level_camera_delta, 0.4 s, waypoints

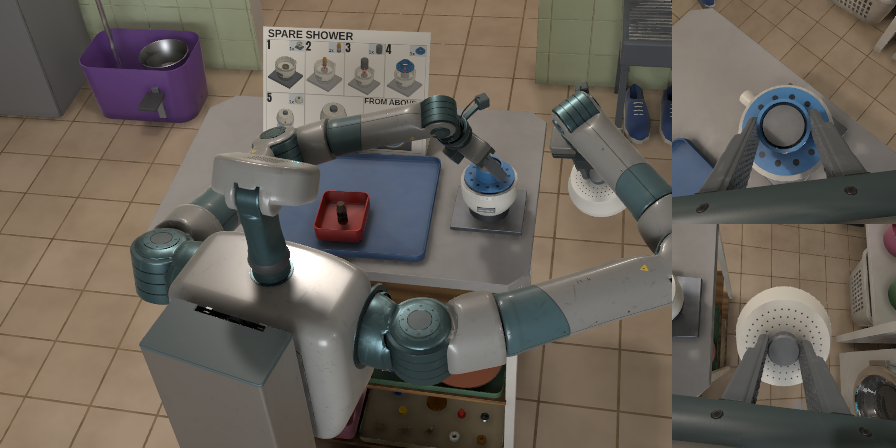R 385 1296 1420, 29 88 38, 92 -15 -35, 37. L 189 1402 1579, 43 85 32, 60 0 -80, 58. Base. Camera 1537, -8 70 71, 99 11 0

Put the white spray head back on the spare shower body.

R500500500500500500490 L500515500500500500490 B500500500
